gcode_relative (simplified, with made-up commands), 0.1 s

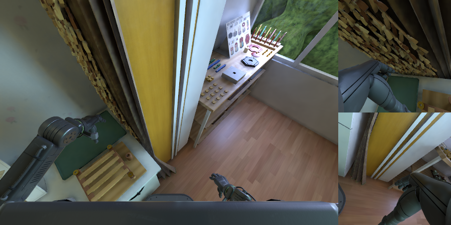R 222 -260 692, -9 -3 -100, 95 29 -10, 81, tips 13 -10 103, 18 89 104, 3 90 105, -11 90 102, -24 88 86. L 400 301 1021, 0 0 -100, -100 0 0, 81, tips 13 11 103, 18 -89 104, 3 -89 105, -10 -90 102, -24 -88 85. Base. Head 0 54. Camera 124 0 1541, 58 0 -81, 0 -100 0

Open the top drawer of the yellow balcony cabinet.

T1 G91 G1 X0.4 Y0.3 Z0.0
T2 G91 G1 X0.6 Y0.3 Z-0.3
M100 (base) -1.3 -1.0 0.0
